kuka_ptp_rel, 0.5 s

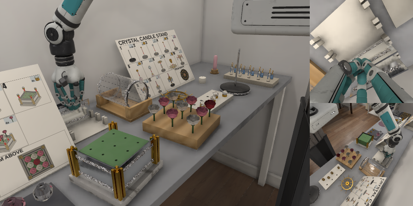R joints -10 73 66 0 41 28, 698 119 87, 0 0 -100, 95 -31 0, 13, tips 0 -10 149, 9 -2 151, 9 14 147, -9 14 147, -10 -2 150. Torso joints 880. Base. Camera 109 699 431, 38 -83 -41, -91 -40 -3

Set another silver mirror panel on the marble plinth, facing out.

PTP_REL {A1 0.01, A2 -6.20, A3 4.22, A4 0.00, A5 1.96, A6 0.00}
GRIP(0.0)
SET_thumb({thumb_x 0.0, thumb_y -0.8, thumb_z -1.4})
SET_index({index_x -3.6, index_y 1.1, index_z -1.8})
SET_middle({middle_x -1.3, middle_y -2.1, middle_z -1.1})
SET_ring({ring_x 1.2, ring_y -1.8, ring_z -1.0})
SET_little({little_x -0.1, little_y -0.5, little_z -4.5})
